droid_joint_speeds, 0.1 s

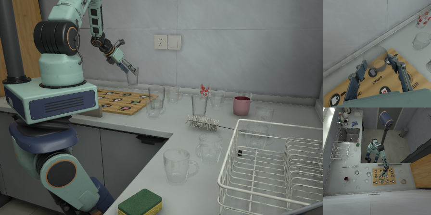R joints -40 48 13 95 86 -37 -59, 574 422 168, 72 7 -70, 10 -100 0, 73. Torso joints 380. Base. Camera -273 -868 447, 61 73 -31, 76 -65 -1

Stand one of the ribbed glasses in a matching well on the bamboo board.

[-0.17, 0.30, 0.06, -0.40, 0.14, -0.09, -0.21, 0.58, 0.001, 0.000, 0.000, 0.00]
